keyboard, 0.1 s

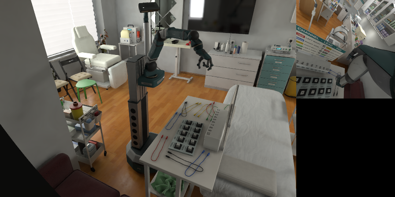R 379 486 1261, -3 100 -3, 62 -1 -78, 40, tips 15 7 120, 15 81 115, 6 44 74. Base. Camera 1915, -1 49 87, 100 3 0

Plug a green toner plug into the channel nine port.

> d8 f23 w8 k1 q2 x14 thumb 0 2 -1 index 1 -5 0
